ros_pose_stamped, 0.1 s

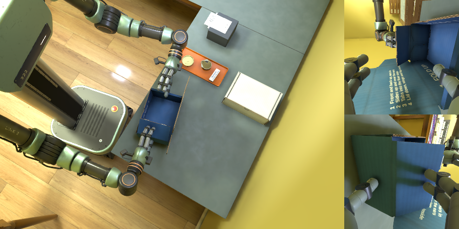R 547 -80 95, -1 90 -45, -12 44 89, 74, tips 0 -47 145, 12 44 147, -12 43 147. L 541 112 149, 5 -98 -17, 5 17 -98, 103, tips 0 60 145, 12 -60 147, -12 -60 147. Base. Camera 713 -256 1198, -10 26 -96, 94 34 -1
right_pose: {position: {x: 0.5466, y: -0.0801, z: 0.0952}, orientation: {x: -0.054, y: 0.848, z: 0.526, w: 0.030}}
right_gripper: {position: 0.0735}
right_thumb: {thumb_x: 0.0000, thumb_y: -0.0471, thumb_z: 0.1454}
right_index: {index_x: 0.0115, index_y: 0.0440, index_z: 0.1469}
right_middle: {middle_x: -0.0115, middle_y: 0.0429, middle_z: 0.1467}
left_pose: {position: {x: 0.5408, y: 0.1123, z: 0.1490}, orientation: {x: 0.004, y: 0.765, z: -0.643, w: 0.037}}
left_gripper: {position: 0.1033}
left_thumb: {thumb_x: 0.0000, thumb_y: 0.0604, thumb_z: 0.1452}
left_index: {index_x: 0.0115, index_y: -0.0603, index_z: 0.1468}
left_middle: {middle_x: -0.0115, middle_y: -0.0597, middle_z: 0.1471}
base: {forward: 0.0000, left: 0.0000, turn_left: 0.000}

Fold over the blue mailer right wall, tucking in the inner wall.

right_pose: {position: {x: 0.5493, y: -0.0737, z: 0.0822}, orientation: {x: -0.050, y: 0.904, z: 0.422, w: 0.037}}
right_gripper: {position: 0.0667}
right_thumb: {thumb_x: 0.0000, thumb_y: -0.0461, thumb_z: 0.1454}
right_index: {index_x: 0.0115, index_y: 0.0390, index_z: 0.1460}
right_middle: {middle_x: -0.0115, middle_y: 0.0369, middle_z: 0.1457}
left_pose: {position: {x: 0.5406, y: 0.1137, z: 0.1395}, orientation: {x: 0.001, y: 0.766, z: -0.642, w: 0.034}}
left_gripper: {position: 0.1231}
left_thumb: {thumb_x: 0.0000, thumb_y: 0.0794, thumb_z: 0.1392}
left_index: {index_x: 0.0115, index_y: -0.0607, index_z: 0.1467}
left_middle: {middle_x: -0.0115, middle_y: -0.0594, middle_z: 0.1470}
base: {forward: 0.0000, left: -0.0001, turn_left: 0.000}
